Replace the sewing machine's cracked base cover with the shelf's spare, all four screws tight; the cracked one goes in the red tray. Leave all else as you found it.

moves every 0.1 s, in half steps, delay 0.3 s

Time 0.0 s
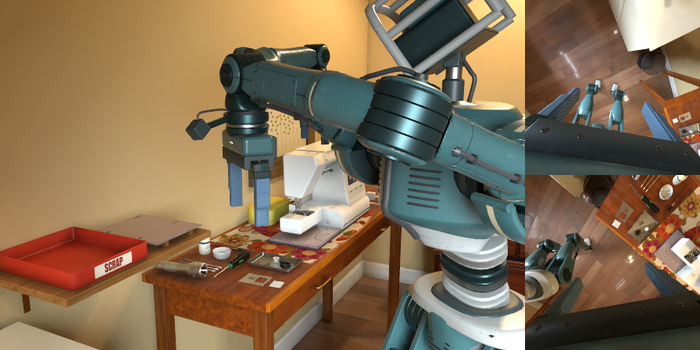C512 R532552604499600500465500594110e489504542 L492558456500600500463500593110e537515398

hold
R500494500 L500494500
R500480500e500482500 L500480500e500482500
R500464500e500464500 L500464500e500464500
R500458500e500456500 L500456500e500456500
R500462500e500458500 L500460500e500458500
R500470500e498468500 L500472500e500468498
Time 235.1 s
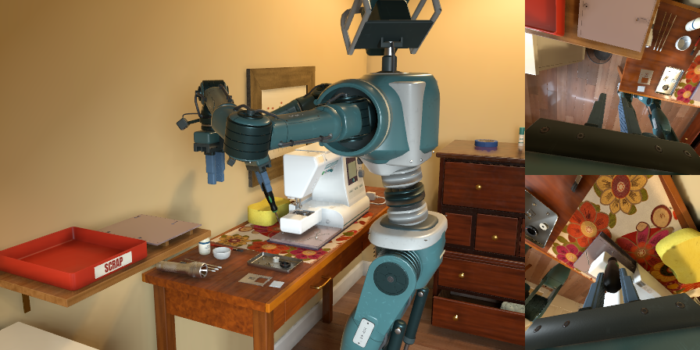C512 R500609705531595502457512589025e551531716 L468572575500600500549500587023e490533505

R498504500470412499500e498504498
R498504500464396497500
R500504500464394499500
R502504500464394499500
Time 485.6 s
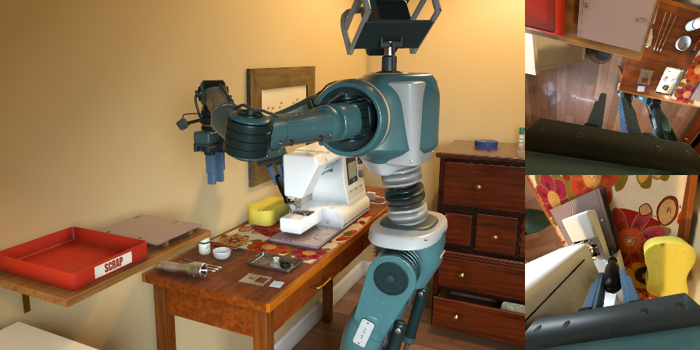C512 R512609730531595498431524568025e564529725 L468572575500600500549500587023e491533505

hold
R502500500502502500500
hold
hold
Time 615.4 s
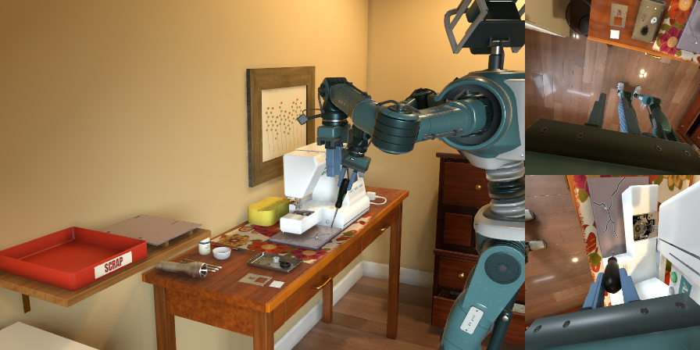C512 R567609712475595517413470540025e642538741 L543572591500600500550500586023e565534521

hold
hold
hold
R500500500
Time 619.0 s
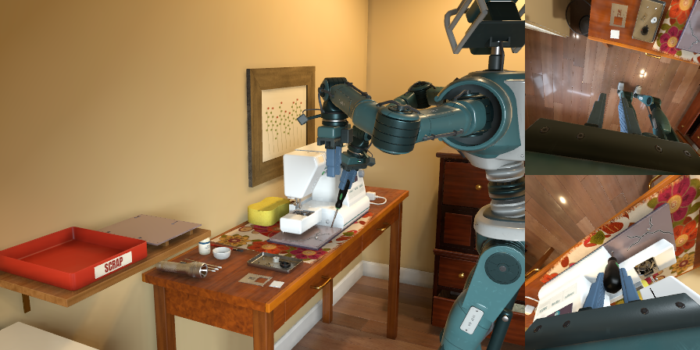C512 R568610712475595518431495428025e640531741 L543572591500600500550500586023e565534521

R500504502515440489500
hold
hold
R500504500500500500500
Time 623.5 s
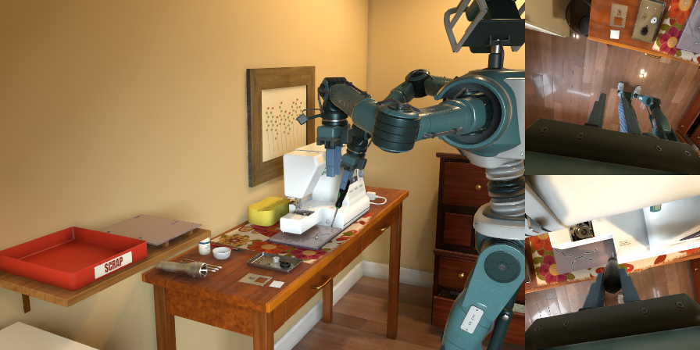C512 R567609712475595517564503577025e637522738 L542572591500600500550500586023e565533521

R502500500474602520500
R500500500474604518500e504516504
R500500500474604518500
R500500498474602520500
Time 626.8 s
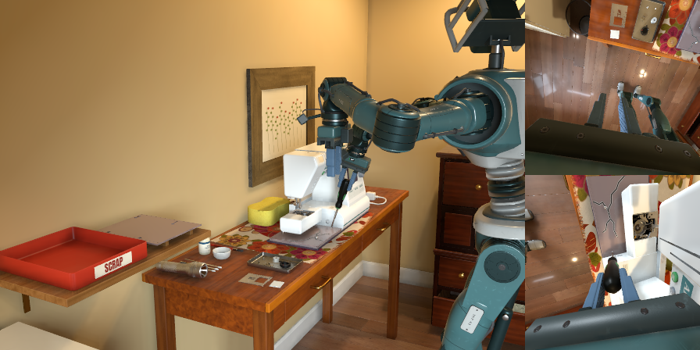C512 R567609712475595518413470540025e644547741 L543572591500600500550500586023e565533521

R500504500524398482500
R500504500526396480500
R500504500526396482500
R500504500526396482500e494472501
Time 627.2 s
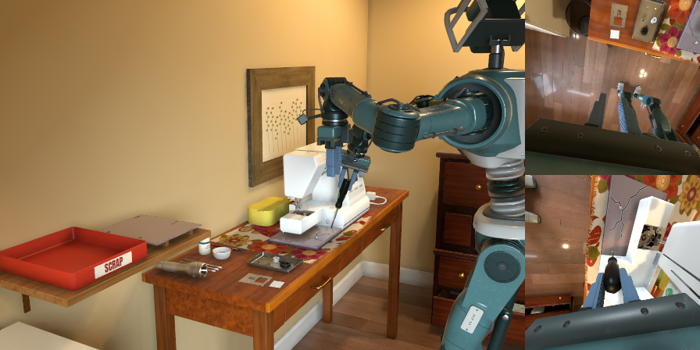C512 R567610712475595518403476489025e643543741 L543572591500600500550500586023e565533521

R500504500526396480500
R500504500526396480500
R500504502526398482500
R500504502524398482500
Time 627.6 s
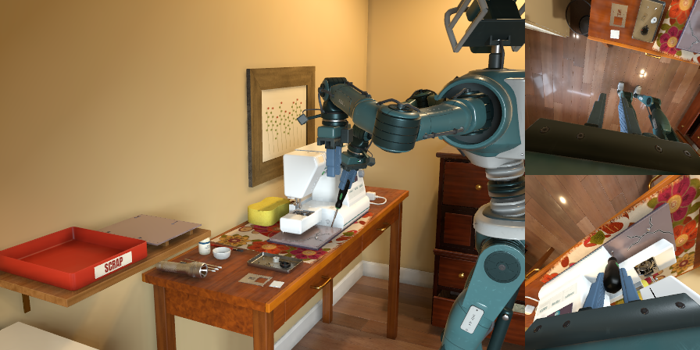C512 R567610712475595518439499421025e642537741 L543572591500600500550500586023e565533521

R498504502526396480500
R498504500526396480500e492474497
R500504500526398482500
R500504500526398482500
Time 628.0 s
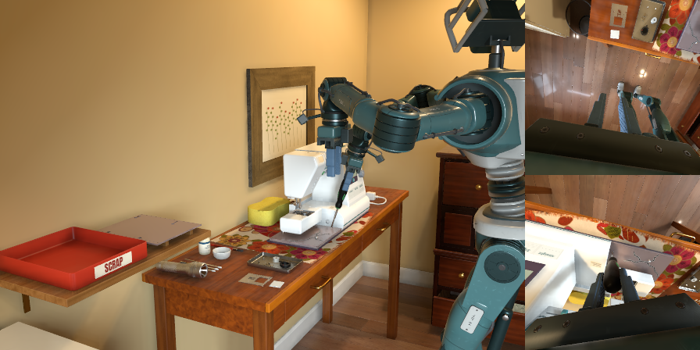C512 R568610712475595518512521403025e641534741 L543572591500600500550500586023e565533521

R498504502526396480500
R498504502526396480500
R498504500526398482500e493476495
R500504500526398482500
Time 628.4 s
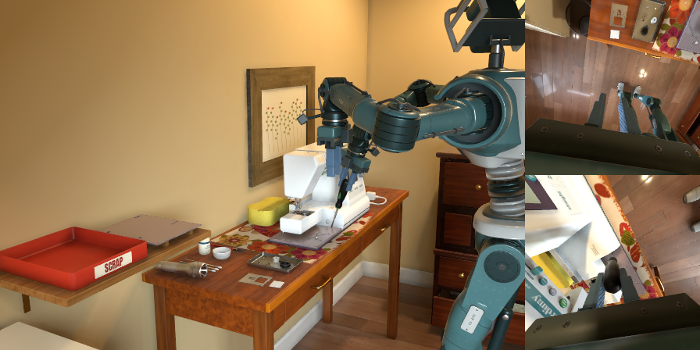C512 R568610712475595518572531437025e640530740 L543572591500600500550500586023e565533521

R498504502526398480500
R498504502526396480500
R498504500526396482500
R498504500526398482500e489484491
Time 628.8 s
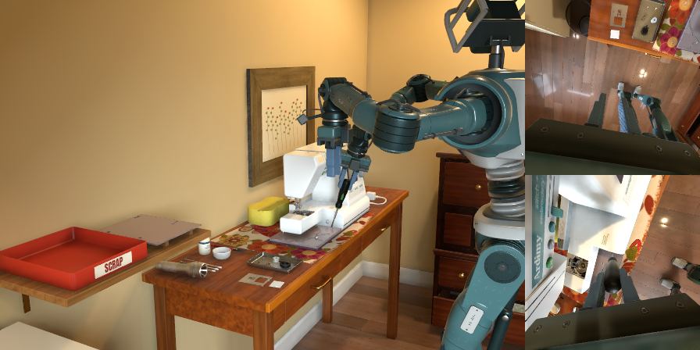C512 R567609712475595518595521522025e638524739 L543572591500600500550500587023e565533521

R498504500526398482500
R498504500526396482500
R498504500526396482500
R498504500526398482500e498500498
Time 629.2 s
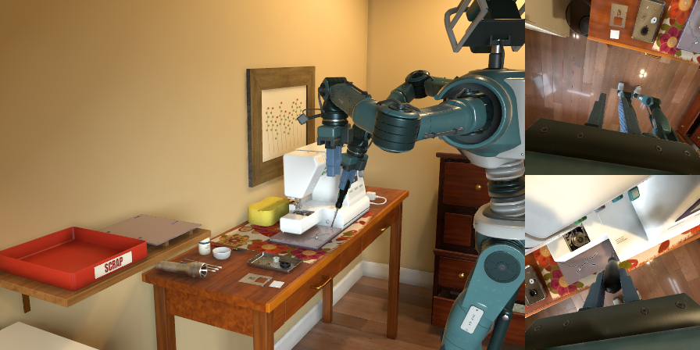C512 R567609712475595518553498585025e636521737 L543572591500600500550500586023e565533521

R498504500526398482500
R498504500524404482500
R498500500515440489500
R500496500504486498500
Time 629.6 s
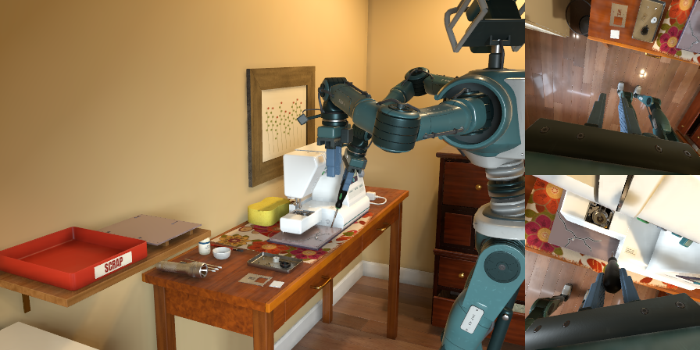C512 R567609712475595518478477595025e636519736 L543572591500600500550500586023e565533521

R500496500491540509500
R500496500479582516500
R500498500474598518500
R500500502474602518500
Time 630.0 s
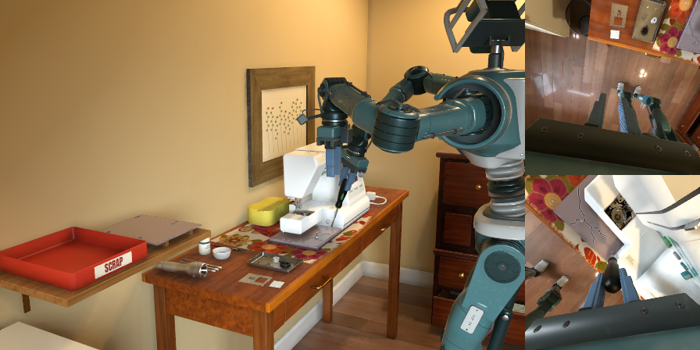C512 R567609712475595518465474590025e635518736 L542572591500600500550500586023e565533521

R500500502474602520500
R500500500474602520500
R500500500472602521500e509514507
R500500500472602519500
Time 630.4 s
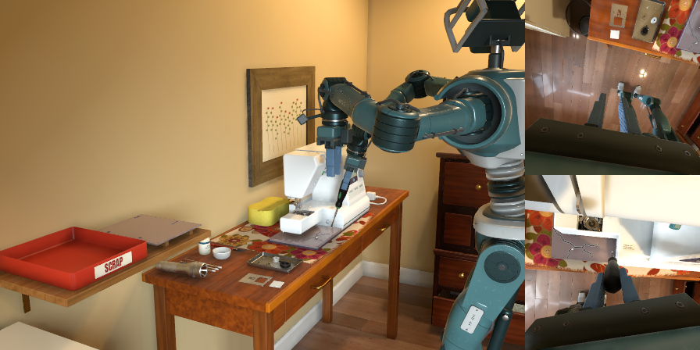C512 R567609712475595518539493592025e637523738 L542572591500600500550500586023e565533521

R500498500474602518500
R502500500474604518500
R502500500474604520500
R500500500474602518500e502516502
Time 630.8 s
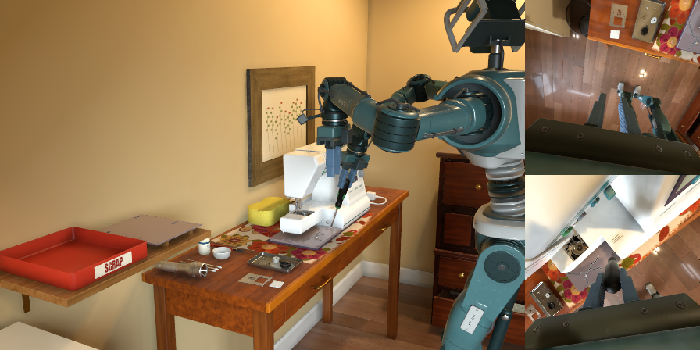C512 R567609712475595517591517537025e639526739 L542572591500600500550500586023e565533521

R500500500474602518500
R500500498474602518500
R502500500474602520500
R502500500474604520500
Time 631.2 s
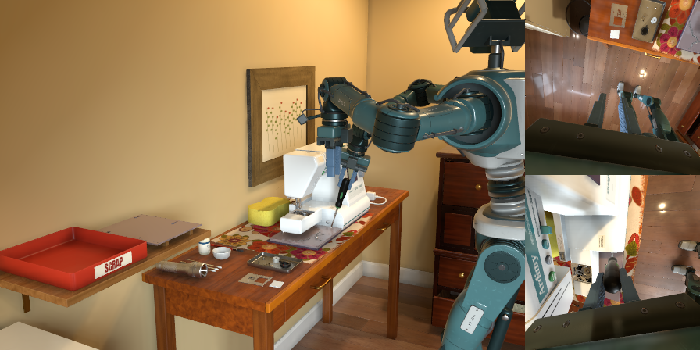C512 R567609712475595517586530459025e640530740 L542572591500600500550500586023e565533521

R500500498474604520500e504516502
R498500498474602518500
R500500498474602518500
R500500500474604518500
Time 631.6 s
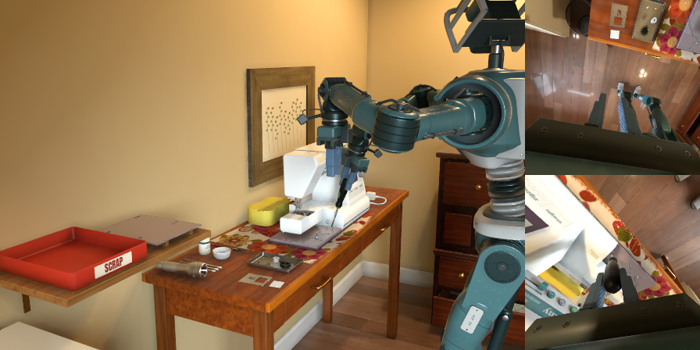C512 R568609712475595518527524407025e642535741 L542572591500600500550500586023e565533521

R500500500474602518500
R500500500474602518500e504518500
R500500500474604520500
R500500500474604520500
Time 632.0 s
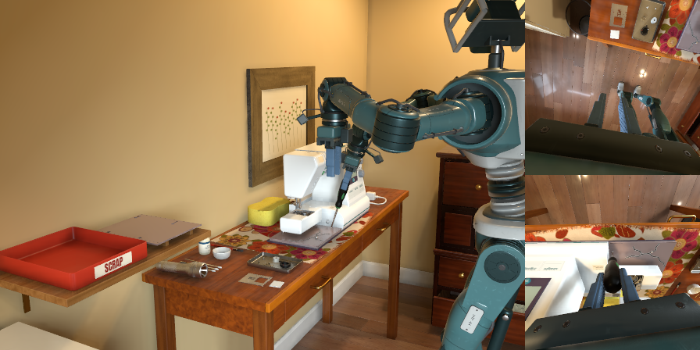C512 R568609712475595517451503413025e643540741 L542572591500600500550500586023e565533521

R502500500474602518500
R500498500474602518500e504520498
R498500498474602518500
R500500500475596516500
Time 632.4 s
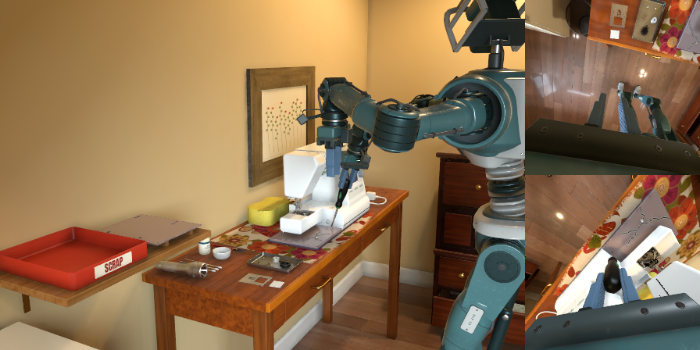C512 R568609712475595517406480473025e644545741 L542572591500600500550500586023e565533521

R500504500485560511500
R498506502494522505500
R498506500
hold
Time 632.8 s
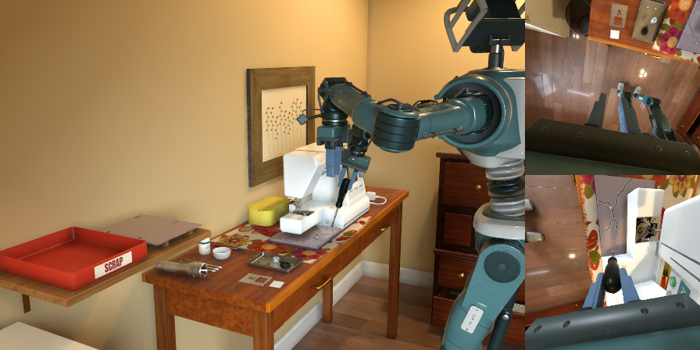C512 R567609712475595518413470538025e645550741 L542572591500600500550500586023e565533521

hold
hold
R500504500511456491500
R500504500523412484500e494472505
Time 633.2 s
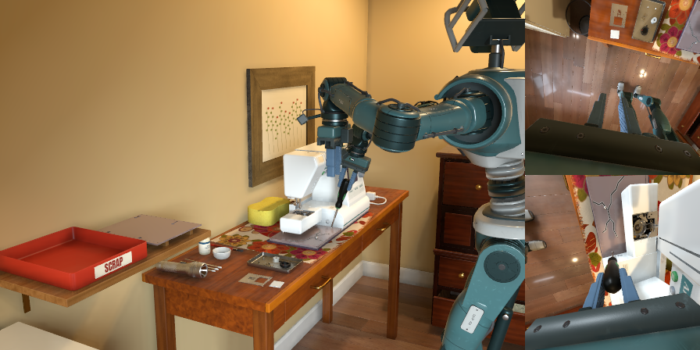C512 R567609712475595518414470540025e645550740 L543572591500600500550500586023e565533521

R500504500526396482500
R500504500526396480500
R500504500526396480500
R500504500526396482500
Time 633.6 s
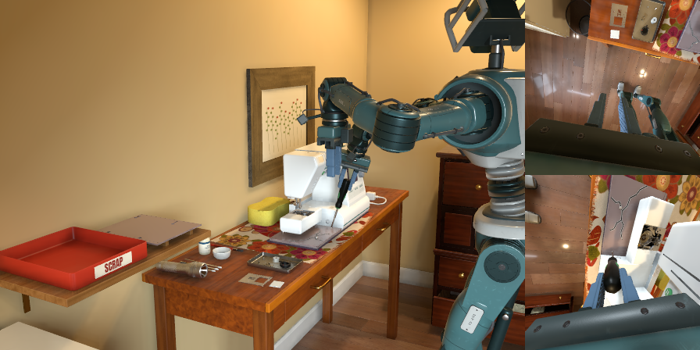C512 R567609712475595518403476489025e644546741 L543572591500600500550500586023e565533521

R502504502526394482500
R500504502526394480500e494474501
R500504502526396480500
R500504500526396480500
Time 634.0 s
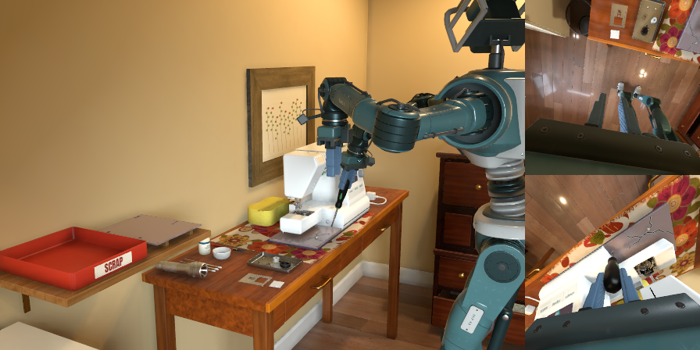C512 R568609712475595518438498421025e643541741 L543572591500600500550500586023e565533521

R500504500526396482500
R500504500526396482500e492478497
R498504502526396480500
R498504502526396480500
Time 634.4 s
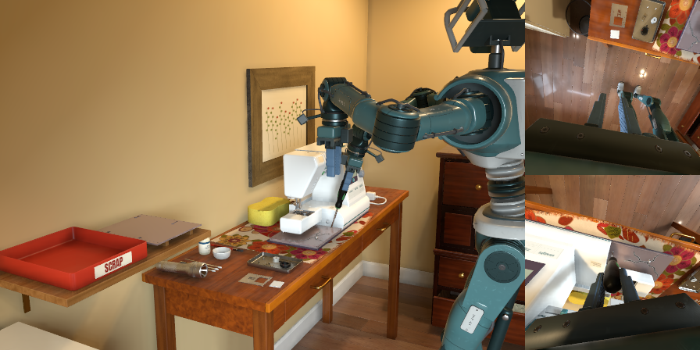C512 R568609712475595518502519402025e642537741 L542572591500600500550500586023e565533521

R500504500526396482500e492478497
R500504500526396482500
R498504500526398480500
R498504502526398480500
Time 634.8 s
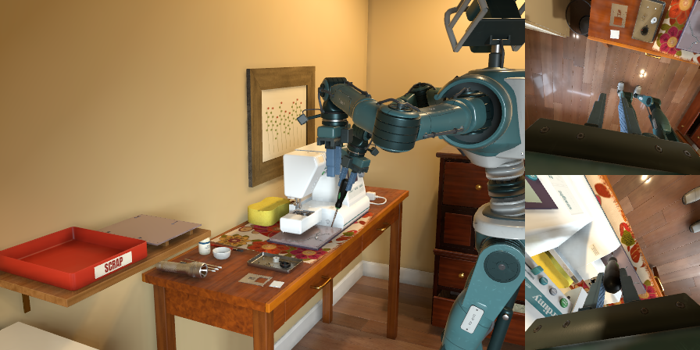C512 R567609712475595518572530438025e641533741 L543572591500600500550500586023e565533521

R498504502526396482500
R500504502526396482500e493480495
R498504500526398482500
R498504500526398480500
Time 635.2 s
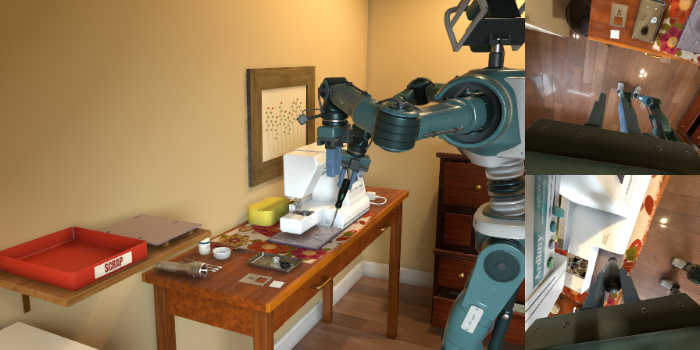C512 R567609712475595517595521522025e639527740 L543572591500600500550500586023e565532521

R498504500526396480500
R500504500526396482500e493478493
R500504500526398482500
R498504500526398482500
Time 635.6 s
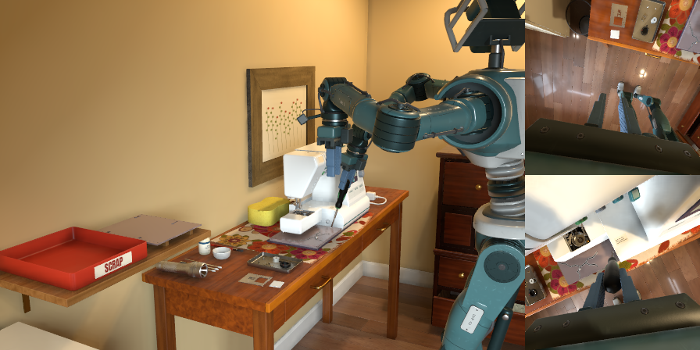C512 R567609712475595518552498585025e637523738 L542572591500600500550500587023e565533521

R498504500526398480500
R498504500524404482500
R500500500515440489500
R500496502504486498500
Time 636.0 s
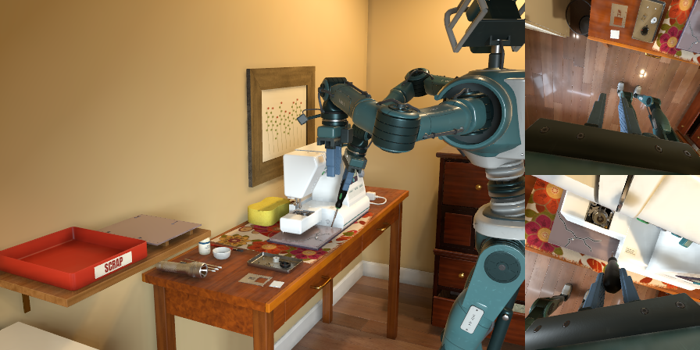C512 R567609712475595517487479597025e636520737 L543572591500600500550500586023e565533521

R500496502491540509500
R500496500479582516500e507504505
R500500500474598518500
R500500500474602518500
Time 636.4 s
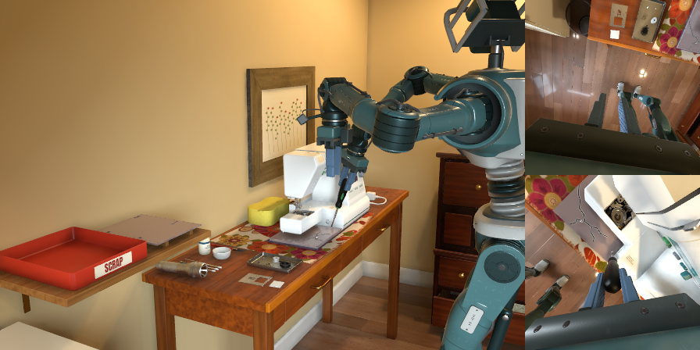C512 R567609712475595518465474590025e636518736 L542572591500600500550500586023e565533521

R500500500474604520500
R500498500474602520500
R500498502474602518500e509512507
R500500500472602519500
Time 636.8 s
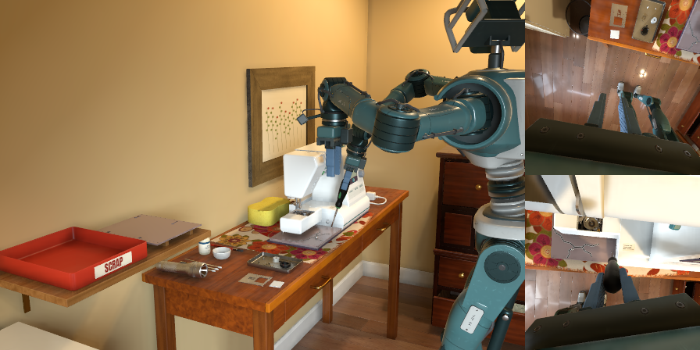C512 R567609712475595518540493591025e637522738 L542572591500600500550500586023e565533521

R500502500474602520500
R502500500474602520500
R502500500474604518500
R500500500474604518500e504514504
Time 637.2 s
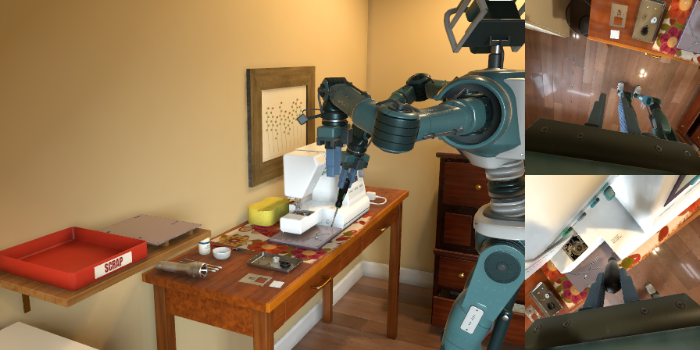C512 R567609712475595517591517537025e638525739 L542572591500600500550500586023e565533521

R500500500474602520500
R500498498474602520500
R502500498474602518500
R500500500474602518500e506518503
